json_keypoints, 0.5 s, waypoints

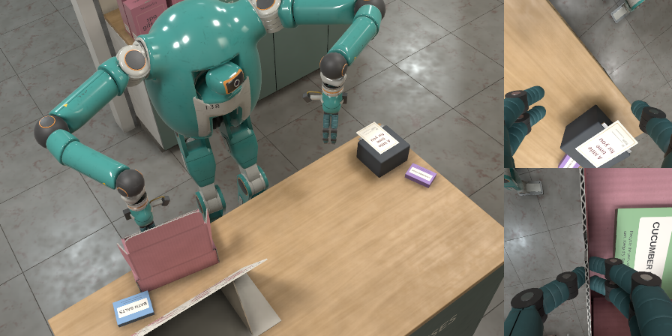R 443 -389 56, 0 0 -100, 100 -5 0, 0, tips 0 -7 145, 12 7 146, -12 7 146. L 437 220 166, 0 0 -100, -81 58 0, 92, tips 0 56 145, 12 -54 147, -12 -54 147. Base. Camera 1451 -442 1459, -59 23 -77, 45 89 -8
{"right": {"points": [443.9, -389.6, 176.1, 433.5, -389.0, 56.2, 453.4, -390.0, 56.1], "thumb": [0.0, -7.4, 144.5], "index": [11.5, 6.9, 146.0], "middle": [-11.5, 6.8, 146.0]}, "left": {"points": [436.8, 220.4, 286.4, 391.2, 253.1, 166.3, 482.7, 187.7, 166.5], "thumb": [0.0, 55.6, 145.3], "index": [11.5, -54.1, 146.7], "middle": [-11.5, -54.0, 146.6]}, "base": [0.0, 0.0, 0.000]}

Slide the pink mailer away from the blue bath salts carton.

{"right": {"points": [474.1, -206.6, 177.1, 463.7, -206.2, 57.1, 483.7, -206.8, 57.1], "thumb": [0.0, 13.2, 132.5], "index": [11.5, -10.1, 138.0], "middle": [-11.5, -9.1, 138.2]}, "left": {"points": [437.0, 220.6, 286.3, 391.2, 253.4, 166.2, 483.1, 187.8, 166.4], "thumb": [0.0, 55.7, 144.9], "index": [11.5, -54.4, 146.7], "middle": [-11.5, -54.3, 146.6]}, "base": [0.2, 0.0, 0.000]}
